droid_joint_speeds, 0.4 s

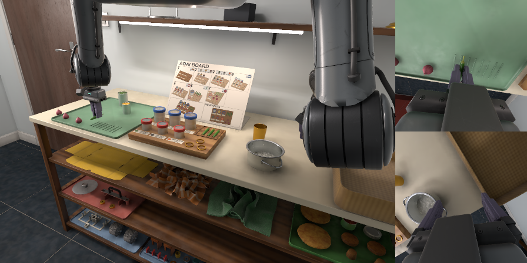R joints -29 13 14 124 -43 -74 64, 315 -336 958, 32 -13 -94, -39 -92 0, 94. L joints 5 9 52 74 -14 -84 -38, 315 594 854, 0 0 -100, 1 -100 0, 9. Torso joints 617. Base. Camera -441 -271 1289, 82 38 -43, 43 -90 3

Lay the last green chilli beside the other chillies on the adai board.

[0.00, 0.01, -0.01, 0.00, 0.01, 0.00, 0.00, 0.00, -0.18, -0.37, -0.40, 0.76, 0.10, -0.37, 0.32, 0.93, 0.000, 0.000, 0.000, 0.000]
